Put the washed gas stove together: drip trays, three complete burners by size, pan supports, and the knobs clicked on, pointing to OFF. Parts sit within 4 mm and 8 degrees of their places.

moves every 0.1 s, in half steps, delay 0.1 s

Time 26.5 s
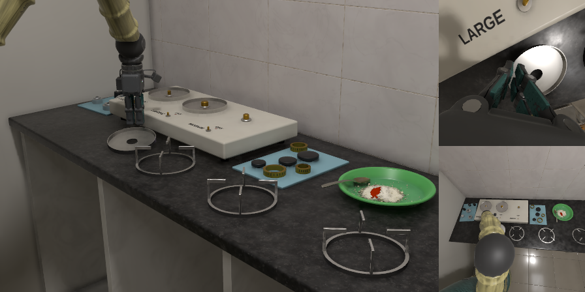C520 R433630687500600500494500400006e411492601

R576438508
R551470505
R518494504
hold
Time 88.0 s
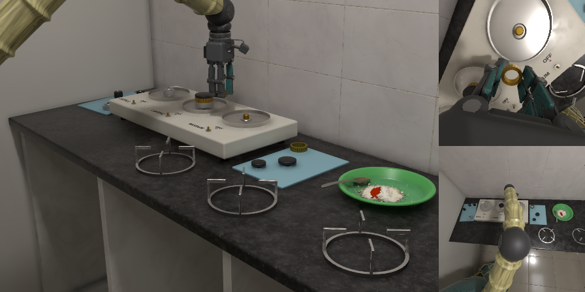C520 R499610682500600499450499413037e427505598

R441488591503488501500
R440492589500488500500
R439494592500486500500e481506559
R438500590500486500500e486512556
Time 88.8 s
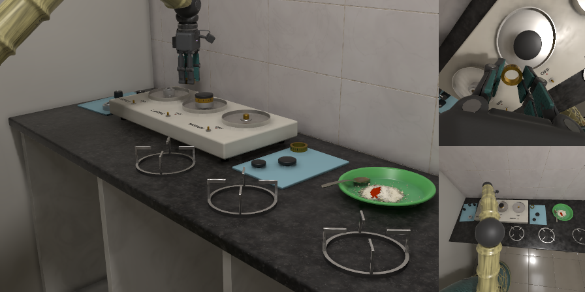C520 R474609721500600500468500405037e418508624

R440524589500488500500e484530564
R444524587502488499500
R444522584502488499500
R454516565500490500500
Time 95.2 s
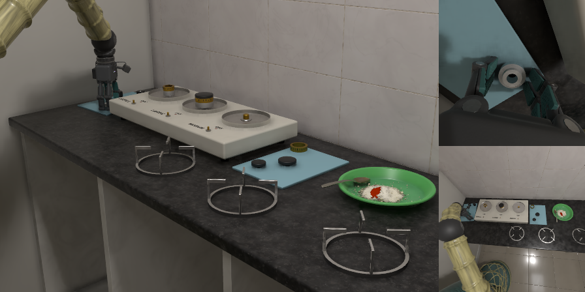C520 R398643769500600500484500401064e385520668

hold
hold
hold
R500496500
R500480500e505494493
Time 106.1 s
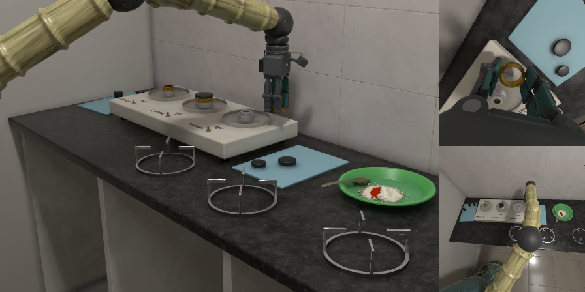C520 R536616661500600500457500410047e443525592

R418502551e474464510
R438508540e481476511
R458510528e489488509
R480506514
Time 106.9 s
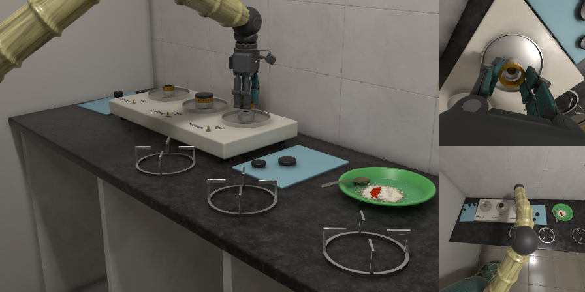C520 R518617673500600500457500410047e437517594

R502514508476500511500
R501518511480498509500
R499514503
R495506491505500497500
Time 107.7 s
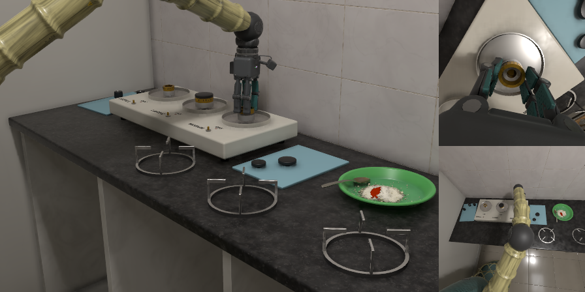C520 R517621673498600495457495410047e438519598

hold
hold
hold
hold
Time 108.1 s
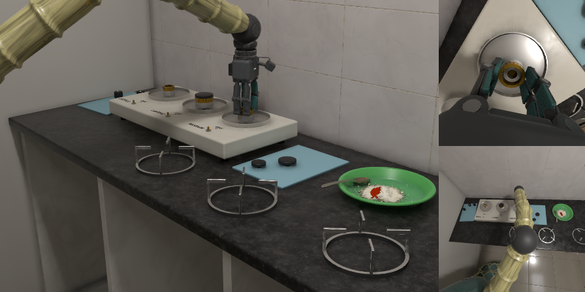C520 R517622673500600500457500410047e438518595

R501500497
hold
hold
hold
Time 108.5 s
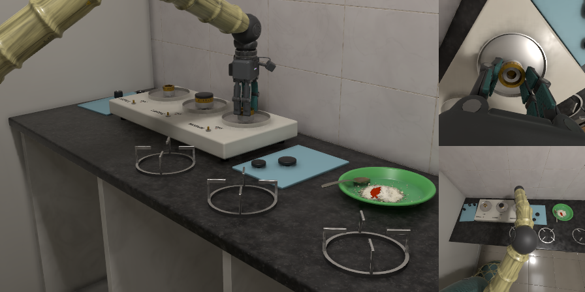C520 R517622673500600500457500410047e438518595

R500500500500500500515
hold
hold
hold
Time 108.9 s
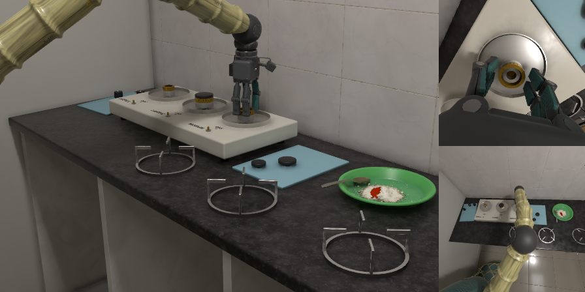C520 R518622673500600500457500410062e438518595

R497486499
R497466499
R508452482500502500500e494486478
R525450447499506498500e499488457
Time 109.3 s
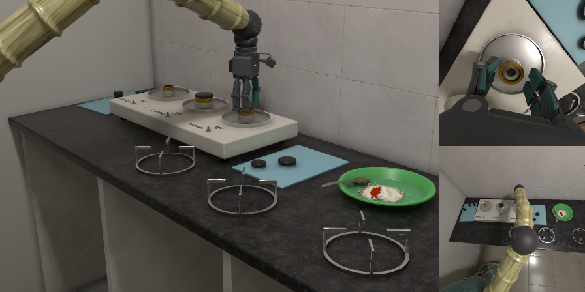C520 R517618672500600500457500410062e437517594

R540466417500508500500e504494442
R547490404500508500500e510502441
R549510403500508500500e516512443
R548528402500510500500e518518446
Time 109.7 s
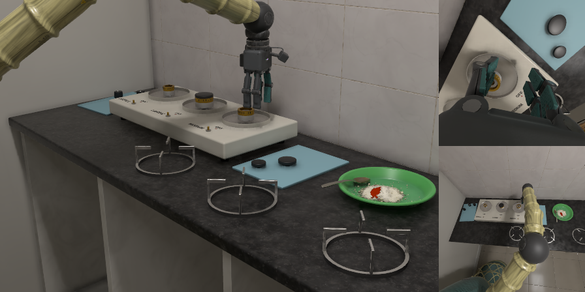C520 R526612654500600500452500412062e438515583

R545538405500510500500e519524452
R544548411500508500500e521528456
R541558415497508499500e521534460
R538566421499508498500
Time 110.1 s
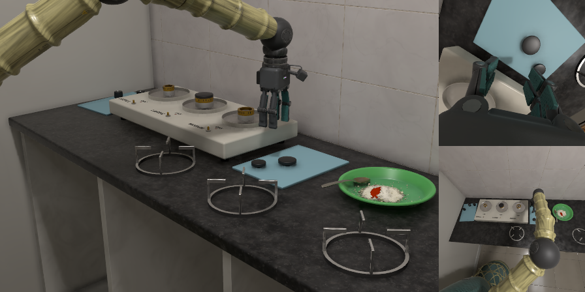C520 R535620637500600501447500415062e442520572

R533562433499506498500
R524548449500504500500
R512528472
R503510489
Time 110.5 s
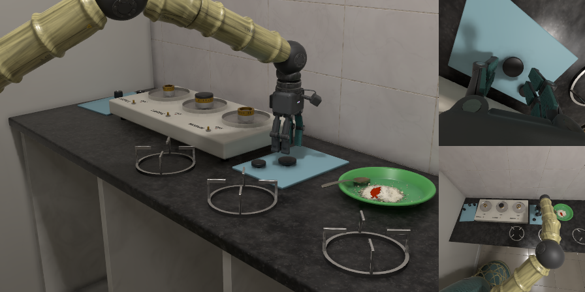C520 R543634621499600501443500418062e446528566

R497498499499500498500
R497496502
hold
hold
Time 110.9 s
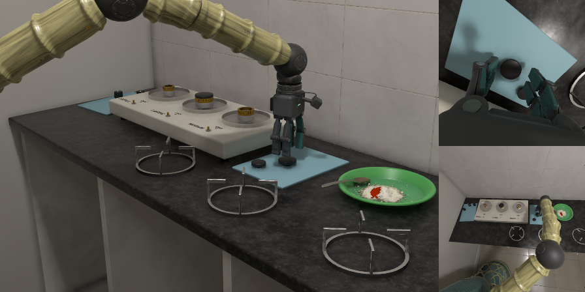C520 R543634620500600500443500418062e447529565

R498514504
R497526506
R498534505
R499532503
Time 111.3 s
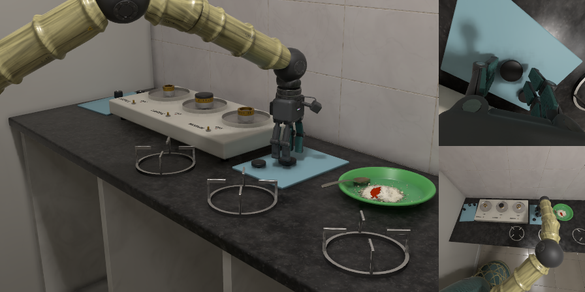C520 R542638621500600500443500418062e447530567

R498518501
R497504499
hold
hold
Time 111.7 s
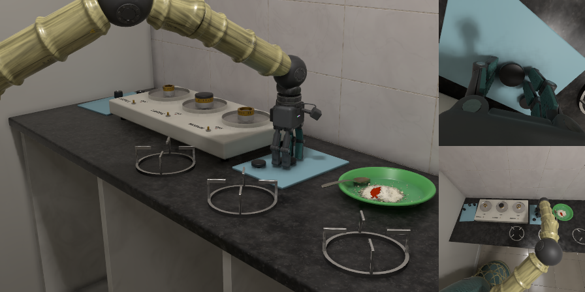C520 R543642621500600500443500418062e448532567

hold
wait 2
R498498504
hold
hold
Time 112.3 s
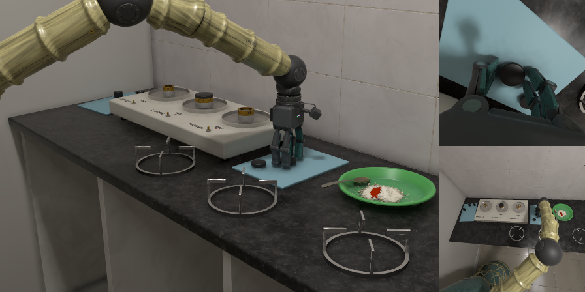C520 R542642621500600500443500418062e448531568

hold
R500498500500500500478
hold
R498498501
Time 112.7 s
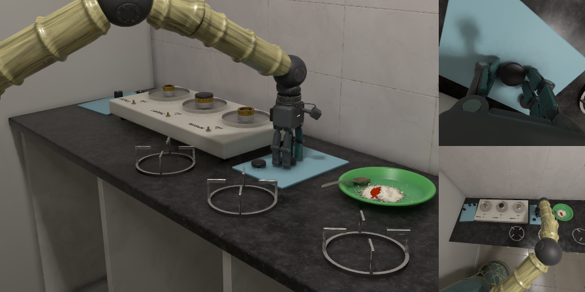C520 R543642621500600500443500418049e448532568

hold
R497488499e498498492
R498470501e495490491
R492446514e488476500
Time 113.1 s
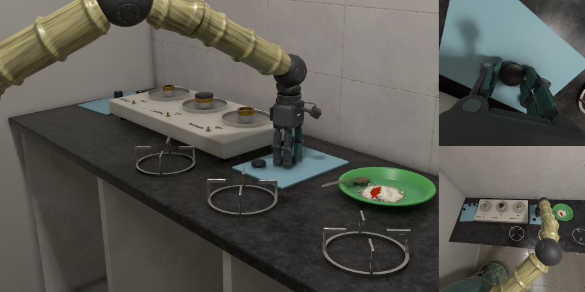C520 R543641621500600500443500418047e448531567

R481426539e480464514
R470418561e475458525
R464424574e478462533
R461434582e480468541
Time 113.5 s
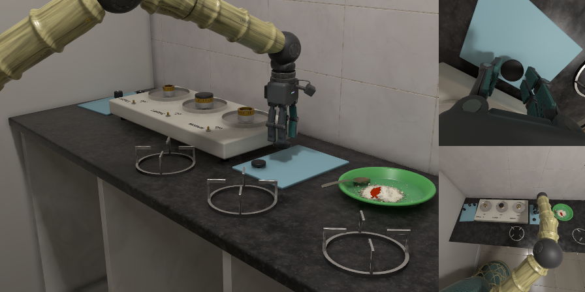C520 R539626630500600501443501418049e444524569

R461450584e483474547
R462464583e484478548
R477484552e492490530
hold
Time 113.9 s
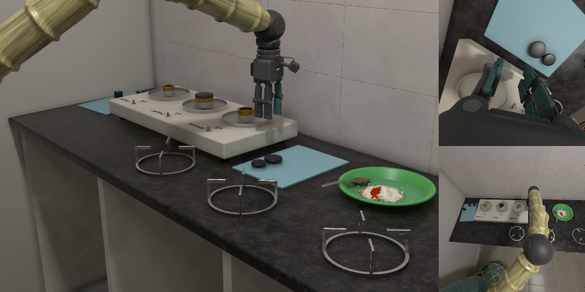C520 R531616648500600500443500418040e440518579

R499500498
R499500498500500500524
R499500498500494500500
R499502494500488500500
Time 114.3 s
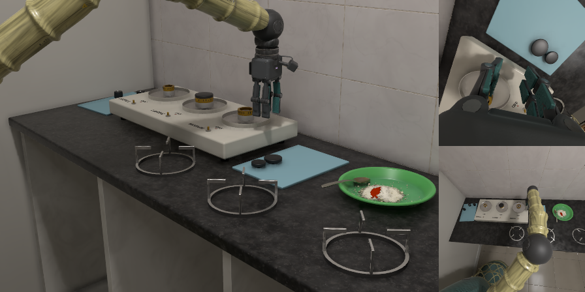C520 R530616648500600500443500418056e440518580

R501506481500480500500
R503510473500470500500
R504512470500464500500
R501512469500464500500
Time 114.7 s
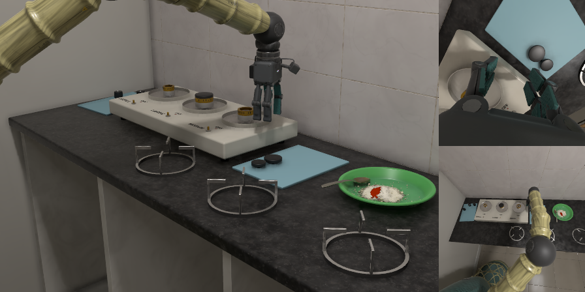C520 R531618644500600500459500409064e441519576

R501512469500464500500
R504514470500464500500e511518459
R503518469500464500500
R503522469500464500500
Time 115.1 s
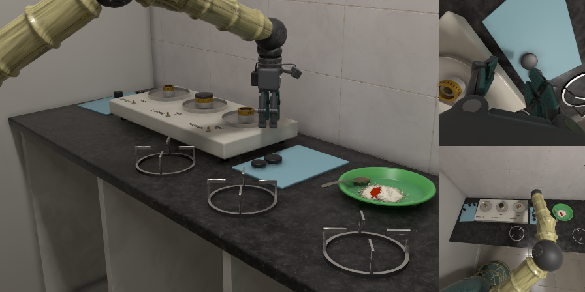C520 R532621638500600500481500402064e443522569

R502524471500464500500
R502526471500464500500
R504532470500464500500
R503536469500464500500
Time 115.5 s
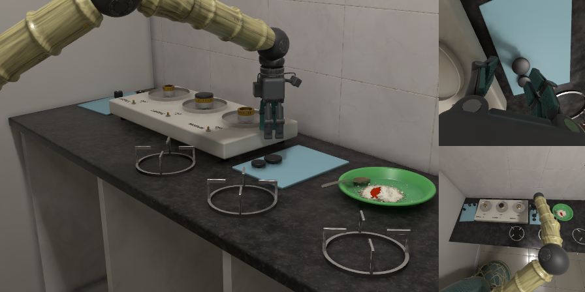C520 R533627631500600500512500401064e445526561

R501532477500472500500
R500522484500480500500e506520478
R499510494
hold
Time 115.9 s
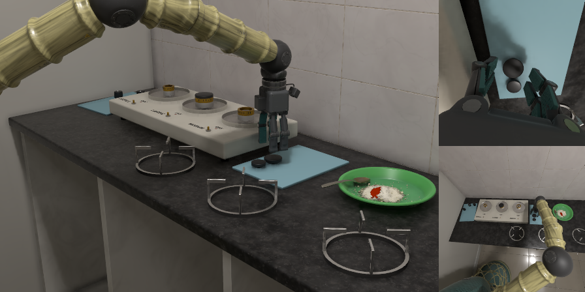C520 R533634626499600500531500405064e447530556

hold
hold
hold
R499498498
R501498497
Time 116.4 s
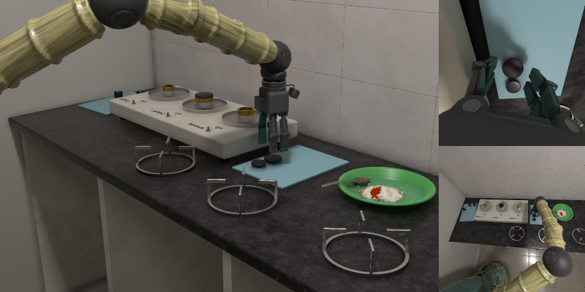C520 R533634626499600500531500405064e447531556

R499498498
hold
hold
R498514501
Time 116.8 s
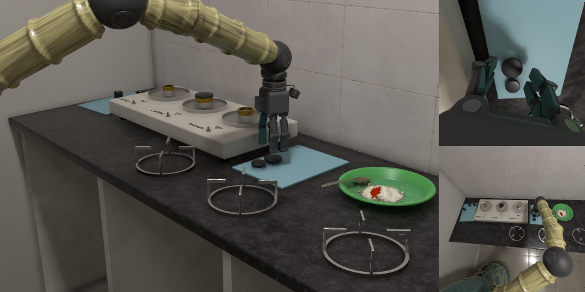C520 R533634625499600500530500405064e447531555

R498530501
R500540500
R500536500
R498520501
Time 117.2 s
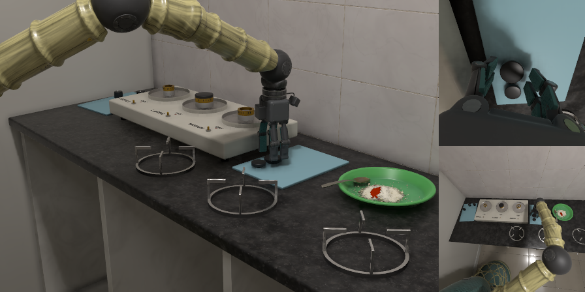C520 R533639625499600500531500405064e448533556

R498504501
hold
hold
R498500501500498500476
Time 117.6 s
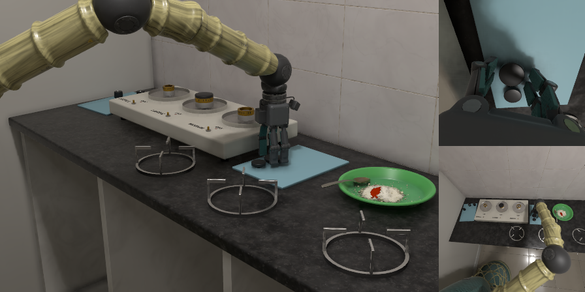C520 R533642625500600500531500405064e448534557

hold
hold
hold
R498494501
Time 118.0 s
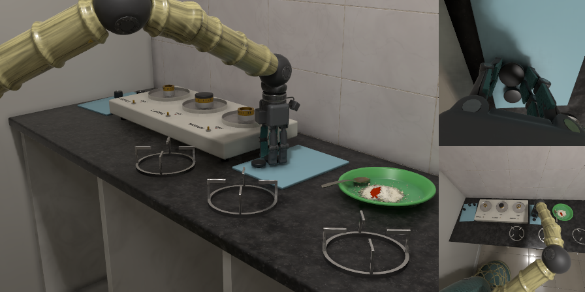C520 R533642626499600500531500405047e449534557

R498480501
R498460504500502500500e492486491
R495432515499506498500e487474498
R492414530499510498500
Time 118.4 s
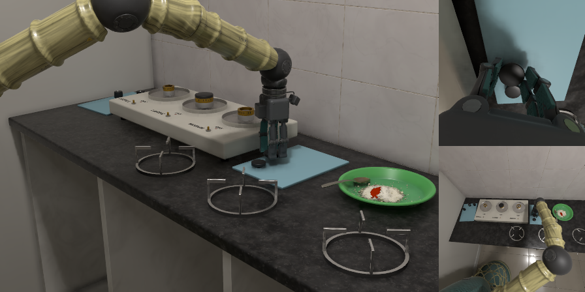C520 R533638626499600500531500405047e448532556

R485412550500516500500
R478420567500520500500
R476436580500524500500
R474448588500528500500e486474565
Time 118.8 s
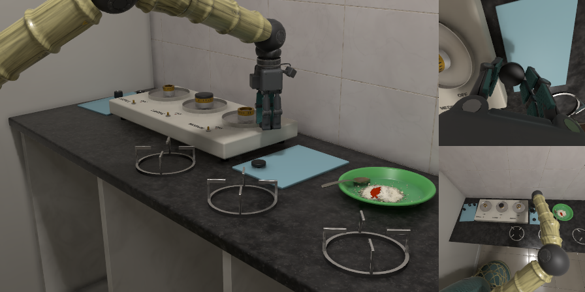C520 R531621635500600500520500402047e444524562

R474460588500530500500e487480567
R473468594500530500500e487482574
R472478596500532500500e488486580
R472490596500532500500e488492580
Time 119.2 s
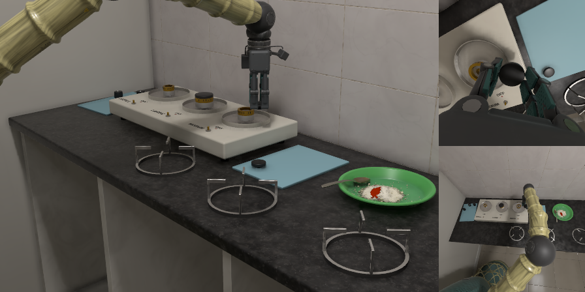C520 R525611657500600500495500400047e441519577

R478500575500524500500
R486502549502516499500
R492502523
hold
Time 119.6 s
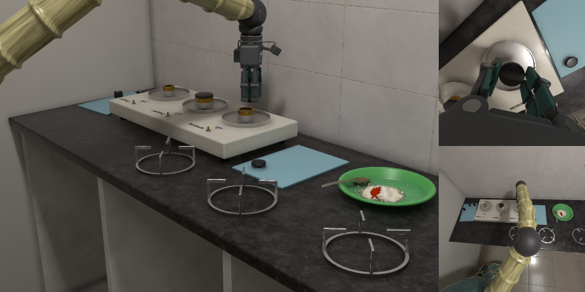C520 R521611672500600500479500402047e438518591

hold
hold
R489502501
R481508504
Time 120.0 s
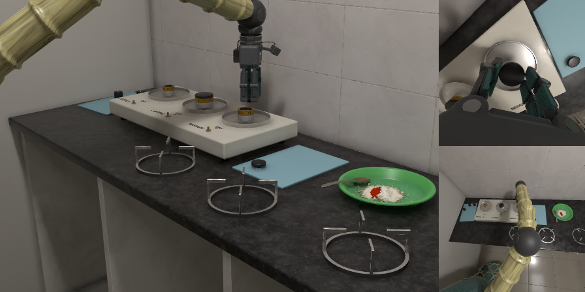C520 R521611672500600500479500402047e438518592

R481514504
R486520503
R493522499
R497520499
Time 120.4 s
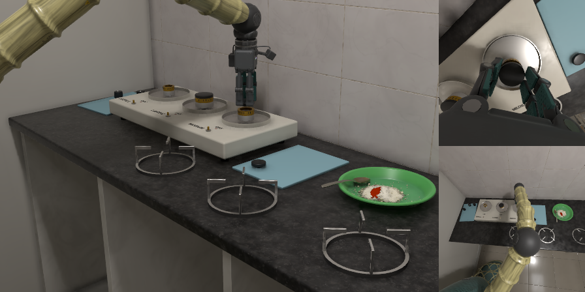C520 R517615673500600500479500402047e438517592

R500516500
R499514503
R498508501
R498502501
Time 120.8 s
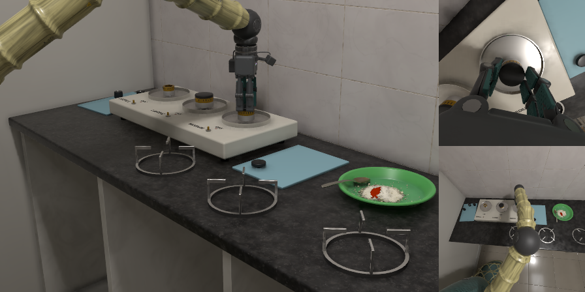C520 R518619673500600500479500402047e439518592

hold
R498500501
hold
hold
R498500501498500501514
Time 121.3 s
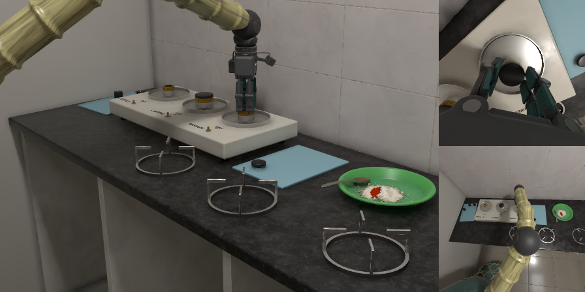C520 R517619673500600500479500402047e439518592

hold
R498500501500500500500
hold
R499486498
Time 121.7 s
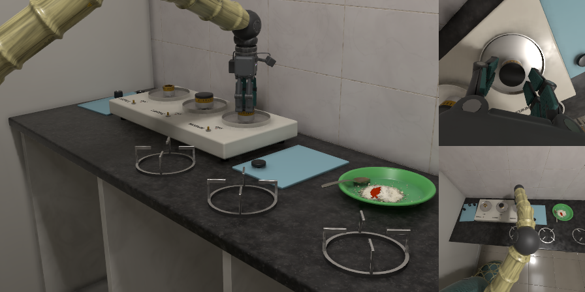C520 R517619673500600500479500402062e439518593

R499468498e497492490
R502454478500506500492e492484474
R505454440500514500500e487474450
R509466407500520500500e488472431
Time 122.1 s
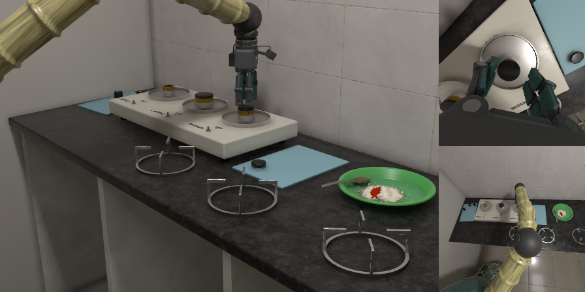C520 R518613669500600500476500403056e438516590

R510490393500522500500e491478423
R511514395500522500500e494486428
R511532397498522501500e497496435
R509542398498522501500e499502438
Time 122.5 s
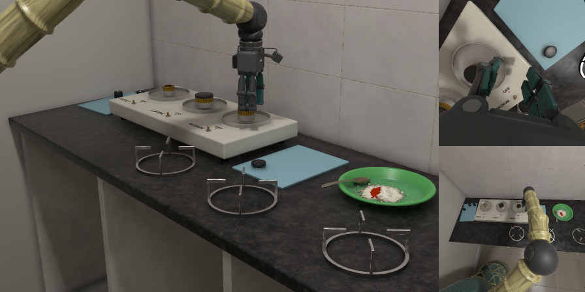C520 R520612647500600501461501408054e435512574

R507552404500520500500e502506443
R508560408500518500500e506512450
R507568415497518499500e509516458
R506568430497514499500
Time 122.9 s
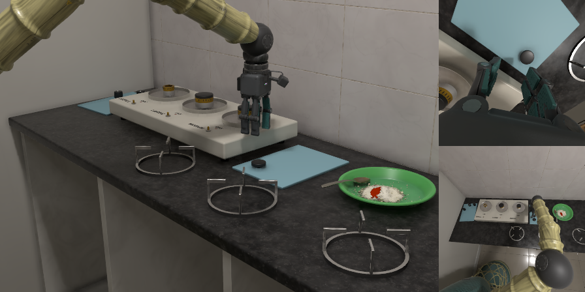C520 R522624626500600501448501415054e436513562

R504554454500510500500
R501532474500506500500
hold
hold
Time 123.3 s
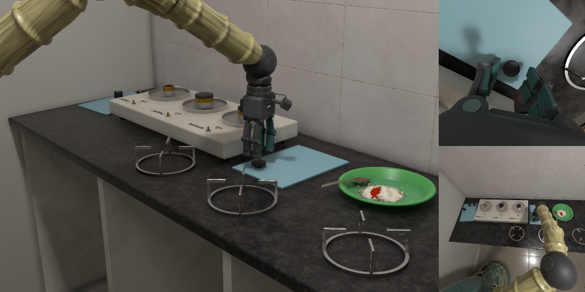C520 R523635617500600500442500418054e438516556

hold
R499498503
hold
hold
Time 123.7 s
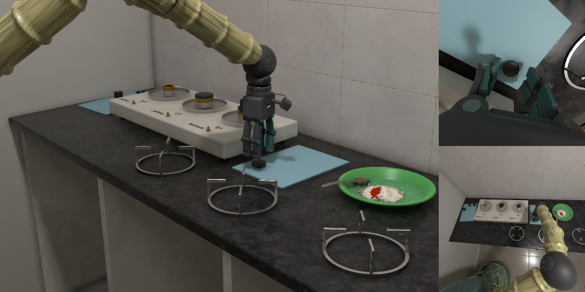C520 R523634617500600500442500418054e438516557

R499498503
hold
hold
hold
R498514501
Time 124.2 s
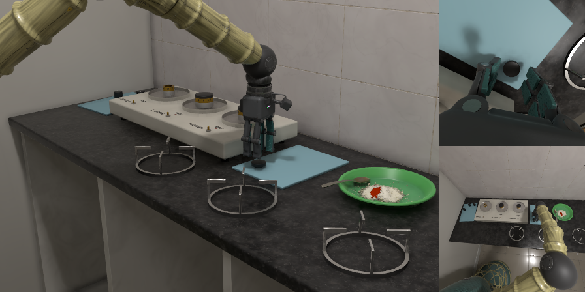C520 R523634618500600500442500418054e438516557

R499528503
R499536503
R499532503
R498518501
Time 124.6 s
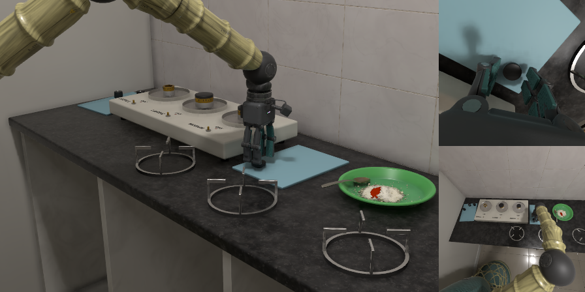C520 R523639618500600500442500418054e440518558

hold
hold
hold
hold
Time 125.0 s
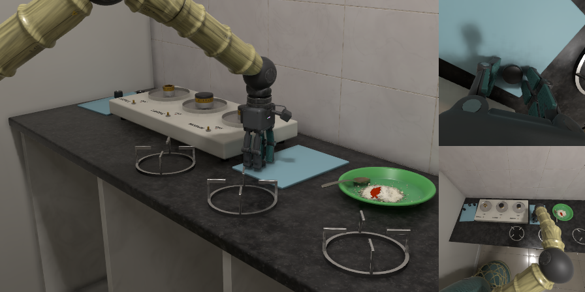C520 R523642618500600500442500418054e440519559

R497500499
hold
hold
R500498500
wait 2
R498498501500500500476
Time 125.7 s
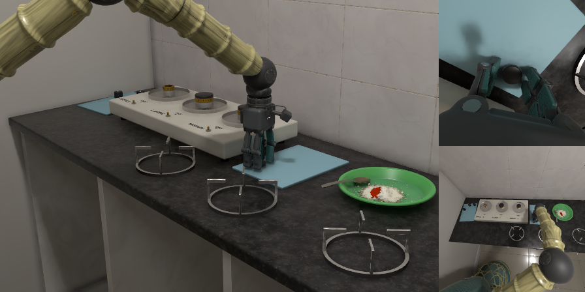C520 R523642618500600500442500418054e440519559

hold
hold
hold
hold
